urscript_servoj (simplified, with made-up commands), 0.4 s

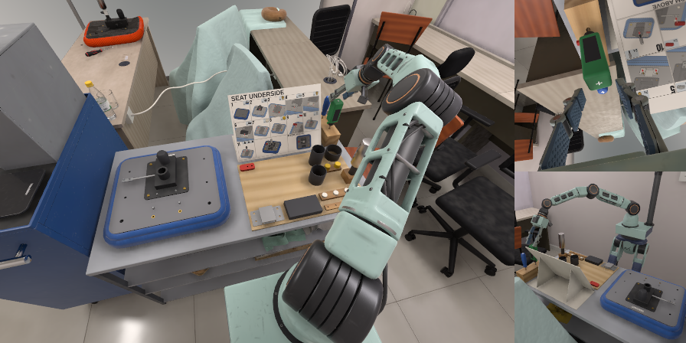R joints 50 65 31 47 -6 43 -41, 726 -421 247, 59 0 -80, -2 100 -1, 55. Torso joints 393. Base. Camera -6 118 773, 61 -14 -78, -23 -97 0
servoj([0.8782, 1.1387, 0.5457, 0.8183, -0.1035, 0.7478, -0.7189])
rq_move(153)
set_torso([0.393])
set_base([0.000, 0.000, 0.0000])

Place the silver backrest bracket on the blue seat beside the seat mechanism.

servoj([0.9839, 1.0002, 0.6406, 1.0692, -0.0981, 0.8210, -0.9223])
rq_move(141)
set_base([0.000, 0.000, 0.0002])
